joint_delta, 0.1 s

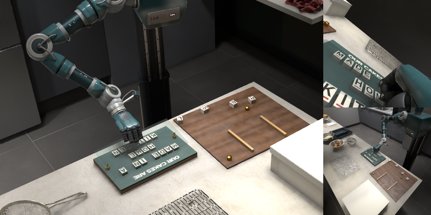R joints 37 71 -95 117 -44 -42 113, 424 -209 42, 39 10 -92, 89 24 40, 0, tips 17 35 107, 20 42 64, 6 38 69, -10 40 66, -21 39 60. Torso joints 891. Base. Camera 1938 -491 1268, -80 20 -57, 29 95 -7

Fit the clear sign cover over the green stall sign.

R508502496506531503474501t500502499i500500500m500500500r500500500l500500499 B500500500
